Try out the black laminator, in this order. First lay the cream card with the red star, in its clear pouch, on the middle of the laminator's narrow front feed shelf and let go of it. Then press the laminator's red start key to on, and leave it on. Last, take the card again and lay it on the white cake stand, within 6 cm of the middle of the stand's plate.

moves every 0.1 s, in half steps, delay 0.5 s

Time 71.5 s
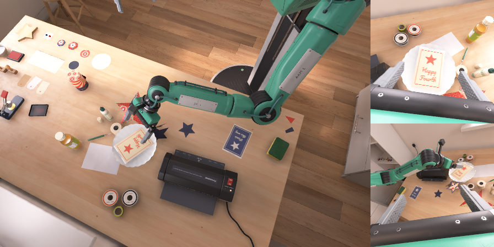C569 R458628405522550417404524489110e481650522 L445696318447575460440500580110e565674332

hold
hold
hold
hold
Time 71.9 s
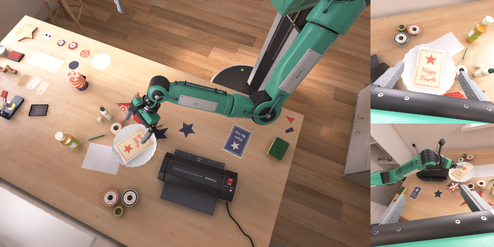C569 R458628405522550417404524489110e481650522 L445696318447575460440500580110e565674332

done
